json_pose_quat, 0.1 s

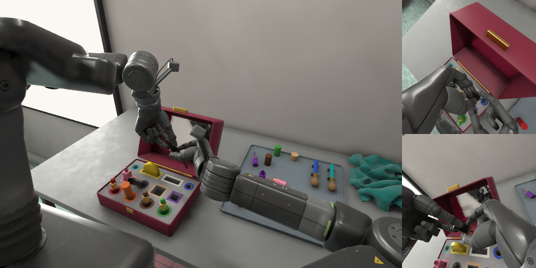R 492 -6 154, 18 90 -40, 98 -20 0, 10, tips 15 30 124, 15 65 125, 7 45 62, -10 43 56, -22 42 51. L 496 17 175, -2 -56 -83, -36 -77 53, 12, tips 15 -32 124, 23 -59 125, 6 -60 125, -10 -40 59, -21 -40 54. Base. Camera -7 -254 559, 80 29 -53, 34 -94 0
{"right": {"position": [0.492, -0.006, 0.154], "rotation": [0.348, -0.648, -0.530, -0.422], "gripper": 0.010, "thumb": [0.015, 0.030, 0.124], "index": [0.015, 0.065, 0.125], "middle": [0.007, 0.045, 0.062], "ring": [-0.010, 0.043, 0.056], "little": [-0.022, 0.042, 0.051]}, "left": {"position": [0.496, 0.017, 0.175], "rotation": [0.290, 0.940, -0.176, 0.043], "gripper": 0.012, "thumb": [0.015, -0.032, 0.124], "index": [0.023, -0.059, 0.125], "middle": [0.006, -0.060, 0.125], "ring": [-0.010, -0.040, 0.059], "little": [-0.021, -0.040, 0.054]}, "base": [0.000, 0.000, 0.000]}

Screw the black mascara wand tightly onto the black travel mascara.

{"right": {"position": [0.489, -0.025, 0.168], "rotation": [0.348, -0.648, -0.530, -0.423], "gripper": 0.017, "thumb": [0.015, 0.024, 0.124], "index": [0.015, 0.070, 0.125], "middle": [0.007, 0.044, 0.067], "ring": [-0.010, 0.041, 0.060], "little": [-0.022, 0.041, 0.054]}, "left": {"gripper": 0.000, "thumb": [0.016, -0.041, 0.122], "index": [0.023, -0.056, 0.124], "middle": [0.007, -0.056, 0.124], "ring": [-0.010, -0.041, 0.058], "little": [-0.021, -0.040, 0.053]}}
